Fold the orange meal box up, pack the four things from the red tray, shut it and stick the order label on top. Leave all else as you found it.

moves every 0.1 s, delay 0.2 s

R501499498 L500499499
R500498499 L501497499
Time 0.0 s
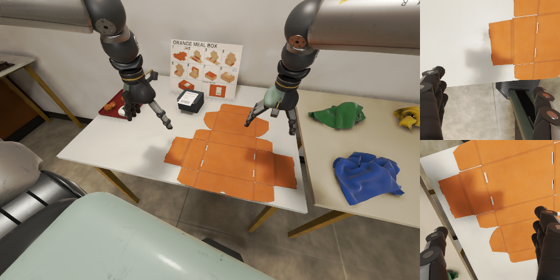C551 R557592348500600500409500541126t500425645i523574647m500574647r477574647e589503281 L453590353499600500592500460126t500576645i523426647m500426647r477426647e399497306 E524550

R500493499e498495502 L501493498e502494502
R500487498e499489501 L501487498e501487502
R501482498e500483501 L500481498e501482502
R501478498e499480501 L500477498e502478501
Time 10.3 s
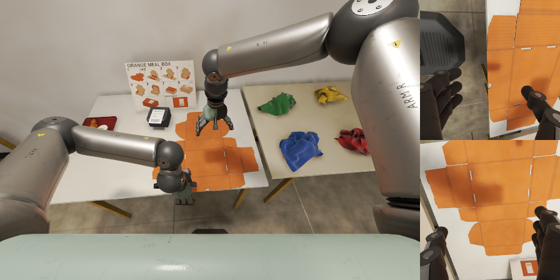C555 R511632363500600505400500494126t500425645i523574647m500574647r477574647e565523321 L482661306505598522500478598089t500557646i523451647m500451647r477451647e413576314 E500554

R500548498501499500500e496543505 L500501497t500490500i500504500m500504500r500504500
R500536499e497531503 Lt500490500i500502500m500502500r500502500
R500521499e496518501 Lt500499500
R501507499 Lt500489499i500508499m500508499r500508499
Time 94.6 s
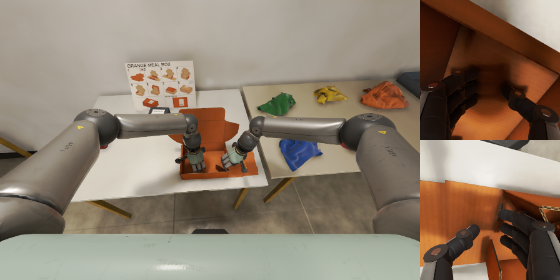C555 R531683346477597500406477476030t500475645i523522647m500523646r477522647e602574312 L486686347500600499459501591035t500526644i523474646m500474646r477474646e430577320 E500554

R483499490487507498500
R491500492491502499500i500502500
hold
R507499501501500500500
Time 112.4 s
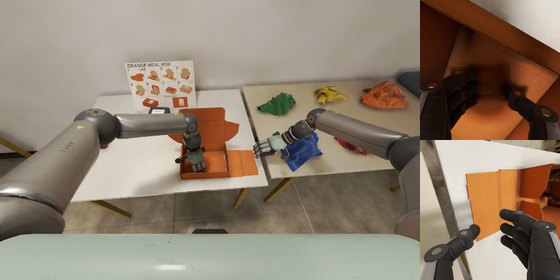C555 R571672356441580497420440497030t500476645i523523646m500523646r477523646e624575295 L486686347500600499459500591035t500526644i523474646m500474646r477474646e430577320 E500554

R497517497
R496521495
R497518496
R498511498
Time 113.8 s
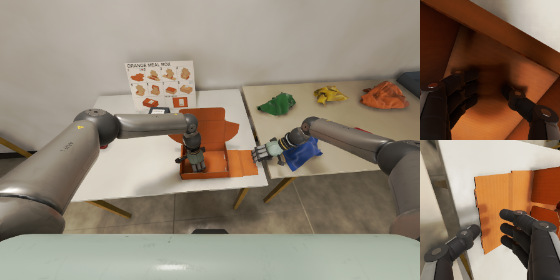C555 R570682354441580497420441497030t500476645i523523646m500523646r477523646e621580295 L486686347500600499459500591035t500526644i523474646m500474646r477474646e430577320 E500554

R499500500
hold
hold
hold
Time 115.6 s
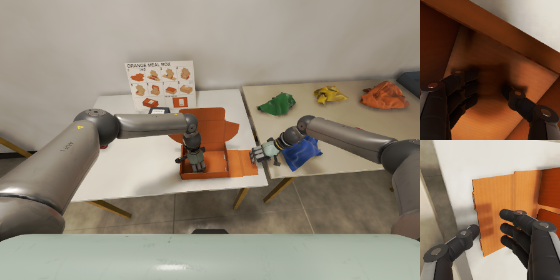C555 R568682353452587498413452497030t500475645i523523646m500523646r477523646e622578295 L486686347500600499459500591035t500526644i523474646m500474646r477474646e430577320 E500554

R499503500
R499503500
R499503500
R499500500
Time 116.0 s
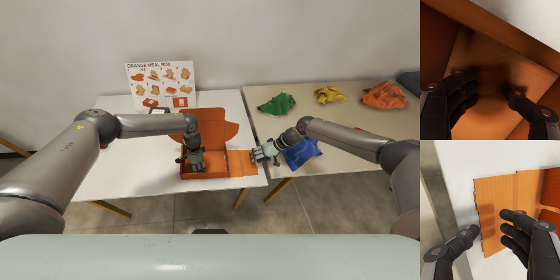C555 R568684353451587498413451497030t500475645i523523646m500523646r477523646e622579295 L486686347500600499459500591035t500526644i523474646m500474646r477474646e430577320 E500554

hold
hold
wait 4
R498500501500499502500
R497500501500499504500
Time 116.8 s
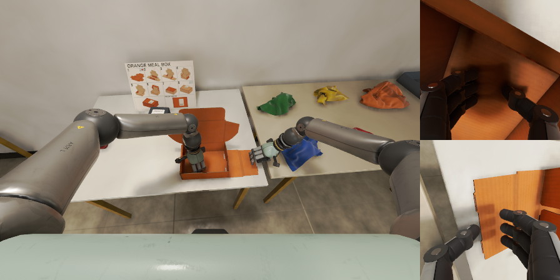C555 R568684353452587498413451497030t500476645i523523646m500523646r477523646e622579295 L486686347500600499459500591035t500526644i523474646m500474646r477474646e430577320 E500554

R496501500500500505500
R496501500500500505500
R496500500500500505500
R496500500500500504500
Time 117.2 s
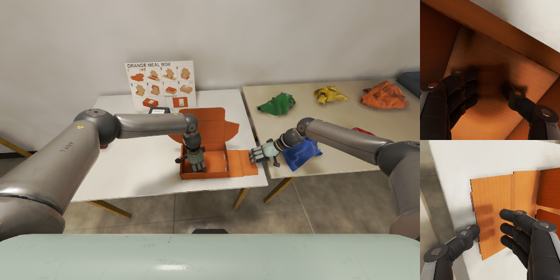C555 R567684353447585498416447497030t500476645i523523646m500523646r477523646e621580295 L486686347500600499459500591035t500526644i523474646m500474646r477474646e430577320 E500554

R496501500499500503500
R495501500499500503500
R499500500500500500500
R500501500500500500500t500500501
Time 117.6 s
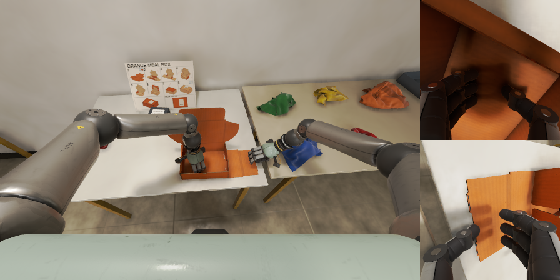C555 R566683353442581498419442497031t500475645i523523646m500523646r477523646e621581295 L486686348500600499459500591035t500526644i523474646m500474646r477474646e430577320 E500554

R500501500500500500500
hold
hold
hold
R495501500500500501500
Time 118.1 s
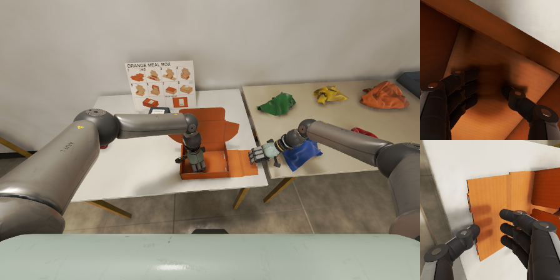C555 R566683353442582498418442497030t500476645i523523646m500523646r477523646e621581294 L486686348500600499459500591035t500526644i523474646m500474646r477474646e430577320 E500554

R492501500
R491500500
R491498500
R492495500t500501500
R493492500
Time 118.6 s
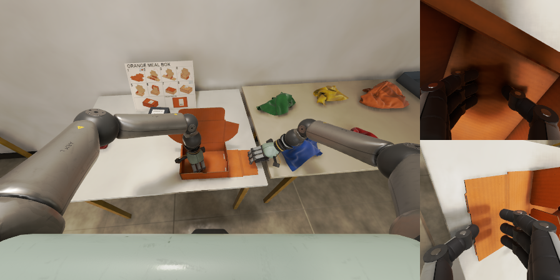C554 R565683353442582499418442497032t500473645i523523646m500523646r477523646e621581294 L486686348499600499459500591035t500526644i523474646m500474646r477474646e430577320 E500554

R494489500t500506498
R493487500t500508498
R492487500t500509498
R490487500t500510498
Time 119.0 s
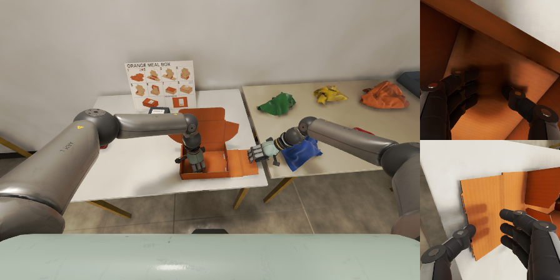C555 R564678353443582498418443497036t500469646i523523646m500523646r477523646e623579293 L486686347499600499459500591035t500526644i523474646m500474646r477474646e430577320 E500554

R488487499t500512498
R487487499t500513497
R486489499t500514497
R484491499
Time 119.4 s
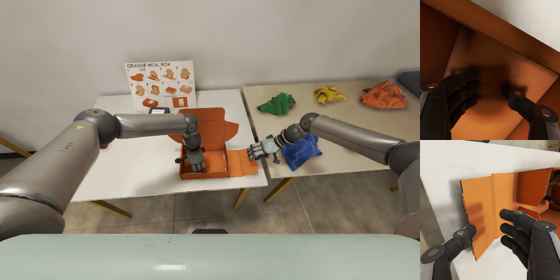C555 R562674353443582499418443497036t500470646i523523646m500523646r477523646e624577293 L486686347499600499459500591035t500526644i523474646m500474646r477474646e429577320 E500554

R483492499t500513497
R483494499
R487498499t500508499
Rt500503500
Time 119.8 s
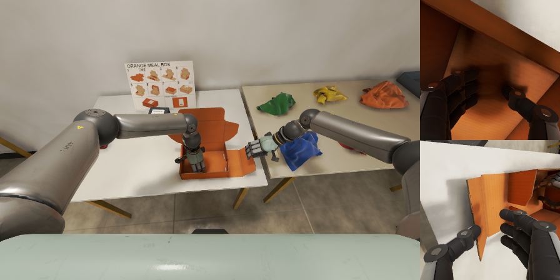C554 R559669353443582499418443497026t500480643i523523646m500523646r477523646e625576293 L486686348500600499459500591035t500526644i523474646m500474646r477474646e429577320 E500554

Rt500499501
Rt500496502
R497502500t500494503
Rt500492503
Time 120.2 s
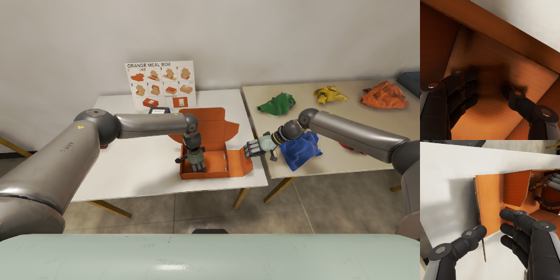C555 R557668353442581498419442497020t500486642i523523646m500523646r477523646e625576293 L486686348500600499459500591035t500526644i523474646m500474646r477474646e430577320 E500554

Rt500490504
Rt500489504
Rt500488504
Rt500489503
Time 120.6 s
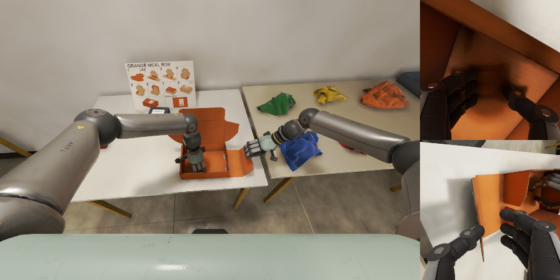C554 R557668353442581498419442497024t500482643i523523646m500523646r477523646e625576293 L486686348500600499459500591035t500526644i523474646m500474646r477474646e430577320 E500554

Rt500490503
hold
hold
Rt500500501
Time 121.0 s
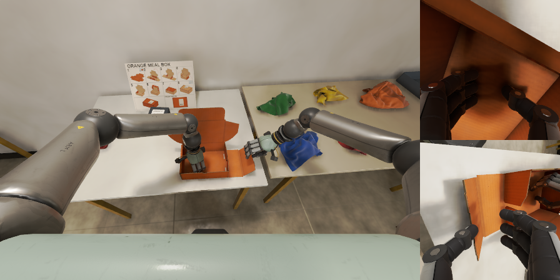C554 R558668353443582499418443497036t500470646i523523646m500523646r477523646e625575293 L486686348499600499459500591035t500526644i523474646m500474646r477474646e430577320 E500554

Rt500503500
Rt500506499
Rt500504499i500503500m500503500r500503500
R500503500499499503500i500505500m500505500r500505500
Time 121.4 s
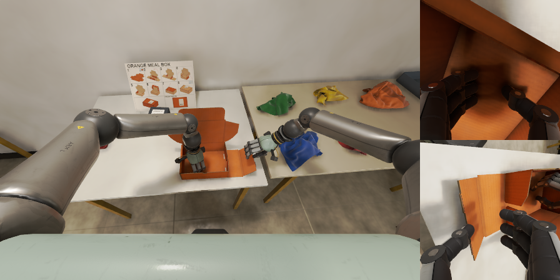C554 R558668353443582498418443497039t500467647i523523646m500523646r477523646e625575293 L486686348499600499459500591035t500526644i523474646m500474646r477474646e430577320 E500554

R509503502t500502499
R520505503t500503499
R526506504t500501499
R520515502
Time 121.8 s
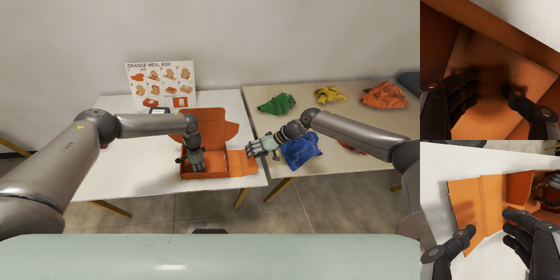C555 R562669353441581497419441497040t500470646i523528646m500528646r477528646e626575292 L487686347500600499459501591035t500526644i523474646m500474646r477474646e430577320 E500554

R507523501
R499526500500500499500
R498523501
R499514501500500499500
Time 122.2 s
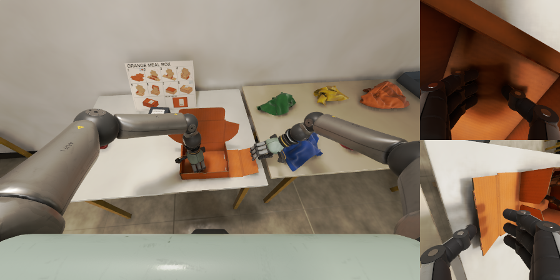C555 R567677354441581497419441497040t500470645i523528646m500528646r477528646e623579293 L486686347500600499459500591035t500526644i523474646m500474646r477474646e430577320 E500554

R499506500
hold
hold
R491499500500501507500
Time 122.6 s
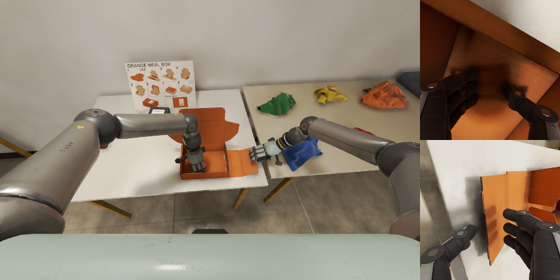C555 R567681354442581497419442497040t500470645i523528646m500528646r477528646e622580294 L486686347500600499459500591035t500526644i523474646m500474646r477474646e430577320 E500554

R483498500499501513500
R481492498499500509500
R481485497
R483476495501500497500
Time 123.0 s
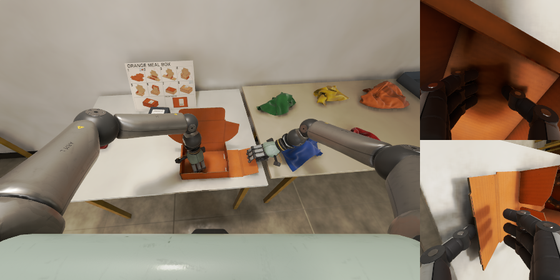C555 R563680353433574497426433498040t500470645i523528646m500528646r477528646e621582294 L486686347500600499459500591035t500526644i523474646m500474646r477474646e430577320 E500554

R484472493502499494500e514483495
R485472490505495495500
R484475486509489498500
R482477483513483501500
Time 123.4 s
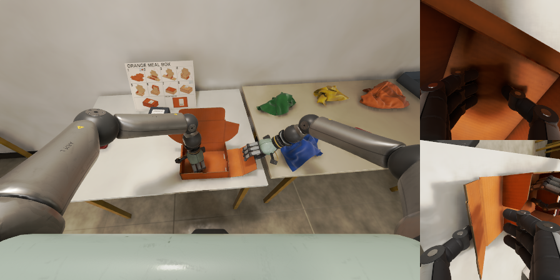C555 R555669350437578498423437493041t500469645i523528646m500528646r477528646e626577291 L486686348500600499459500591035t500526644i523474646m500474646r477474646e430577320 E500554

R481479481516479502500
R480483480519476500500t500502499
R480488481520475497500
R479491482521474495500
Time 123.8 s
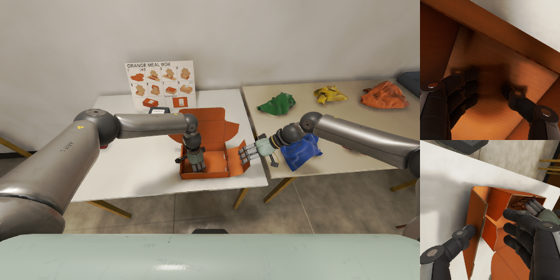C555 R547660342438578498430443456041t500469645i523528646m500528646r477528646e631573288 L486686348500600499459500591035t500526644i523474646m500474646r477474646e430577320 E500554

R479493482522473494500t500503500
R480496485521473491500
R482499487521474488500
R484503491520476486500
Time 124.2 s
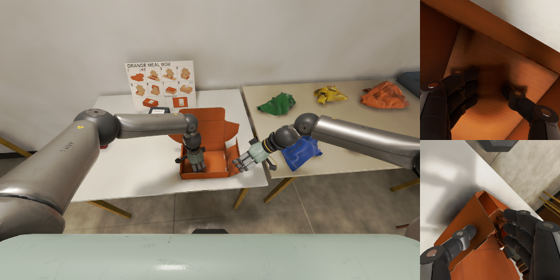C555 R539657335447585501452471417040t500470645i523528646m500528646r477528646e630570290 L486686348500600499459500591035t500526644i523474646m500474646r477474646e430577320 E500554

R484506493521477483500
R483508494521479481500e475499527
R482511495522481480500
R480514497522486479500
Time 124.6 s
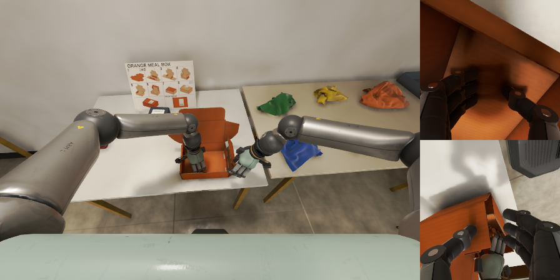C555 R534658332464593512478504403039t500471645i523528646m500528646r477528646e626570295 L486686348500600499459500591035t500526644i523474646m500474646r477474646e430577320 E500554

R479517497523492479500
R481518498522498482500
R486518501518503487500
R490515507510504494500t500500501
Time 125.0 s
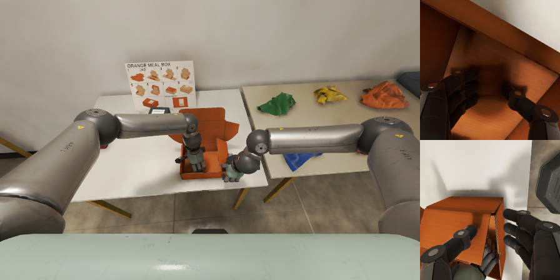C555 R526664331489592538502539408039t500471645i523528646m500528646r477528646e608574308 L486686348500600499459500591035t500526644i523474646m500474646r477474646e430577320 E500554

R492514512504502497500t500499500
R496515509498502498500
R498517505494502498500t500499500
R500518503491501497500
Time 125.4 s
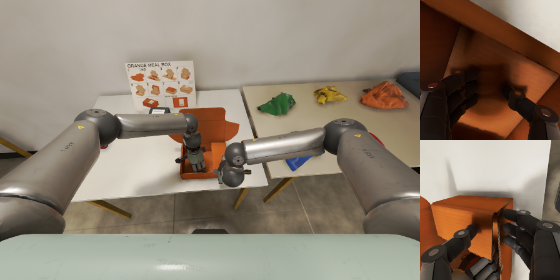C554 R522669334498586550504550414039t500472645i523528646m500528646r477528646e593581314 L487686348500600499459500591035t500526644i523474646m500474646r477474646e431577320 E500554

R503518503490499495500
R507515501493492493500
R512513499497484492500
R516512497500476491500e514489500
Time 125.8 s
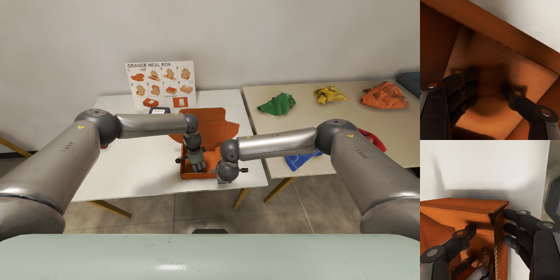C554 R522675335502591541509541409041t500470645i523528646m500528646r477528646e589582315 L487686348500600499459500591035t500526644i523474646m500474646r477474646e431577320 E500554

R517510497502470490500e518484501
R516507499505468489500e515483501
R514505502507469488500t500504500e510482503
R513504504508469487500t500506499e506480504
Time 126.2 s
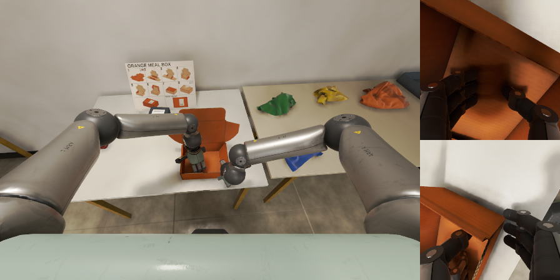C555 R528679334498589545554539426044t500466645i523528646m500528646r477528646e595576315 L487686348500600499459500591035t500526644i523474646m500474646r477474646e430577320 E500554

R513504506508468487500t500508499e510482501
R511503509509469487500t500509499e514489497
R510503513510470487500t500510499e515492496
R509502515509473489500t500511498e511491497
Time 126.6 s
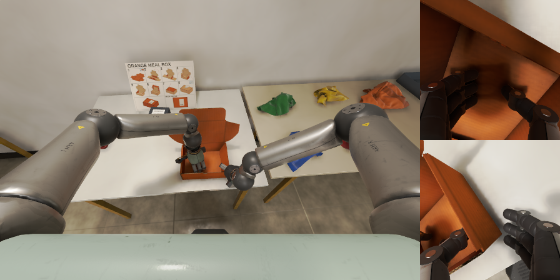C555 R531679336491584554588532465045t500465646i523528646m500528646r477528646e598569316 L487686348500600499459501591035t500526644i523474646m500474646r477474646e431577320 E500554

R508502515507479491500e508493498
R507502511504488495500t500511498e505497498 L498515497
R506502507502497498500t500512498
R505502506501501499500
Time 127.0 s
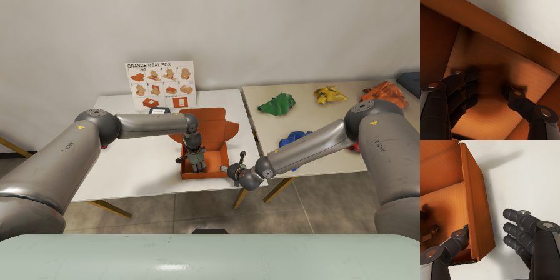C554 R532679340484580558597522497043t500467645i523528646m500528646r477528646e601566315 L487686348500600500458500591034t500526644i523475646m500475646r477475646e431577320 E500554

Rt500513498
Rt500506499i500499500m500499500r500499500
R504503506500501500500t500502499i500496500m500496500r500495500e504503497 L497516496
R503503506t500500499e505505496
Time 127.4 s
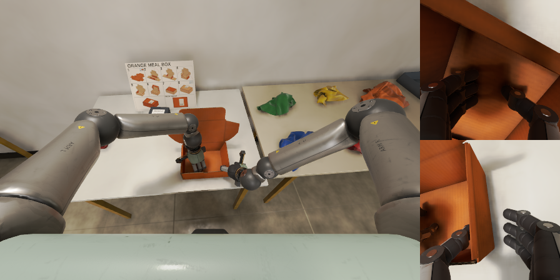C555 R532678340483579559598521499042t500468645i523528646m500528646r477528646e601566315 L487686348500600500458500591034t500526644i523475646m500475646r477475646e431577320 E500554

R502502506501500500500i500496500m500496500r500495500e505506496
R500502506501499500500t500501500i500496500m500496500r500495500e505506496
R499502506t500501500i500496500m500496500r500495500e505506496
R499502505500500500500t500501500i500496500m500496500r500495500e504506496
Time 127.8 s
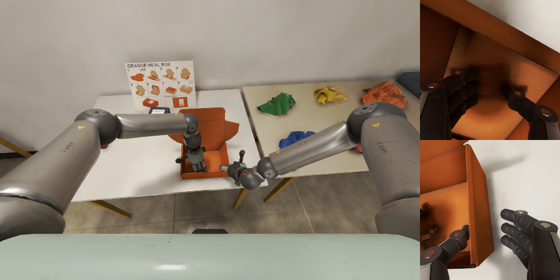C555 R532679341483579559598521501041t500465645i523524646m500524646r477523646e602567314 L487686348500600500458500591034t500526644i523475646m500475646r477475646e430577320 E500554

R499502504501499500500t500501500i500496500m500496500r500495500e504506496
R498501504i500496500m500496500r500495500e504506496
R497501504500499500500i500496500m500496500r500495500e504506496
R497501504500498500500i500496500m500496500r500495500e504505496
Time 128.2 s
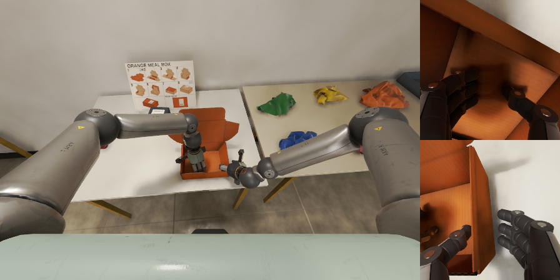C555 R531679343482578560598521503037t500465645i523520646m500520646r477517646e604569312 L487686348500600500458500591034t500526644i523475646m500475646r477475646e430577320 E500554

R498501503i500496500m500496500r500495500e504505496
R497500503501499500500i500496500m500496500r500495500e503506496
Ri500496500m500496500r500495500
Ri500496500m500496500r500500499
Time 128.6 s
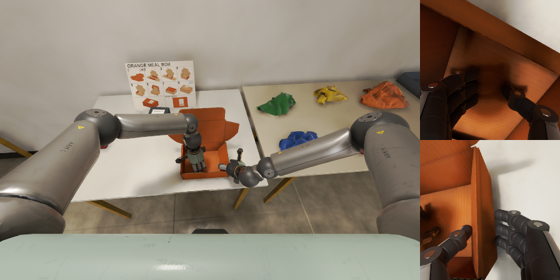C555 R530679344480578559598521505032t500465645i523515646m500515646r477512647e606572310 L487686348500600500458500591034t500526644i523475646m500475646r477475646e430577320 E500554

Ri500496500m500496500r500500499
Ri500496500m500496500
R499501501i500496500m500496500
Ri500495500m500498500
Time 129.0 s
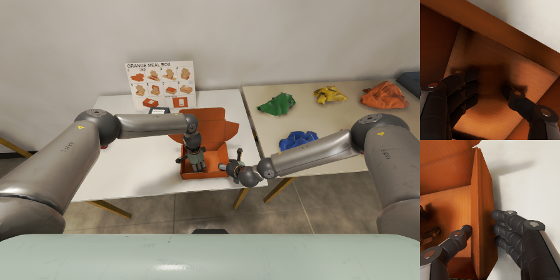C555 R530679344480578560598521505029t500465645i523511646m500511646r477513647e606573310 L487686348500600500458500591034t500526644i523475646m500475646r477475646e430577320 E500554

Ri500495500m500501500r500499500
Rt500504499i500499499m500498499r500498499
Rt500513498i500496498m500493498r500494498
Rt500521495i500493496m500489496r500490496
